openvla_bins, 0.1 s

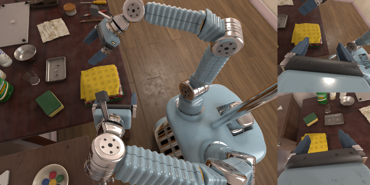R -183 -157 599, -77 48 42, -31 -86 42, 94. L -68 15 515, 0 -52 86, 100 2 1, 94. Camera 1384, 2 -44 -90

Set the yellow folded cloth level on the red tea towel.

done
